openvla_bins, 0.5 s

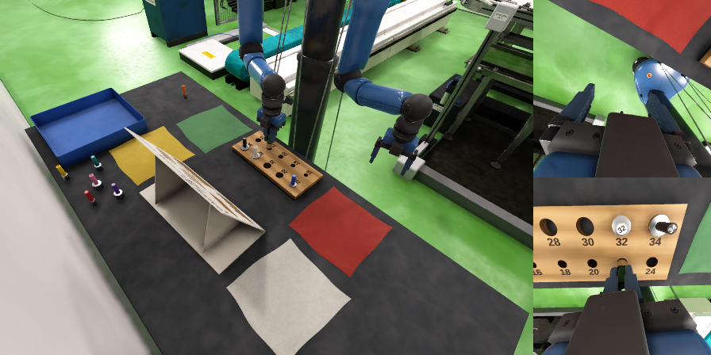R 13 -149 1080, -4 66 75, -80 -47 37, 13. L 405 -44 943, -3 66 75, -86 -41 32, 94. Base. Camera 786, 3 -66 -75

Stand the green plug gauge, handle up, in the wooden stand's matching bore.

128 132 133 128 128 128 1 128 128 128 128 128 128 255 128 128 128
